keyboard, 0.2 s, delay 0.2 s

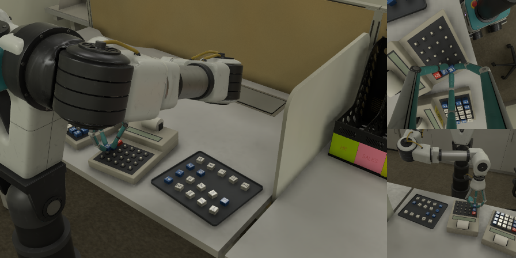R -248 763 1075, 0 100 -1, -100 0 0, 19, tips 0 -16 199, 13 8 199, -14 8 199. Camera 821, 1 55 84, 100 -1 0

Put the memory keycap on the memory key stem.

> f3 x15
